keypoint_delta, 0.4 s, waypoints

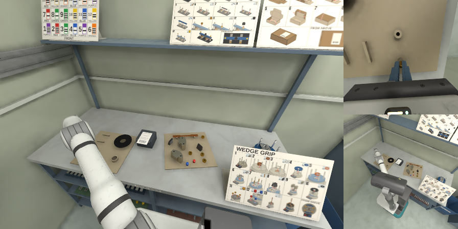R -596 733 630, 0 100 0, -22 0 -98, 7. Base. Head -77 36. Camera 780, 0 59 81, 100 0 0

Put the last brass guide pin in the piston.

R517373501499499494502499507 B500500500
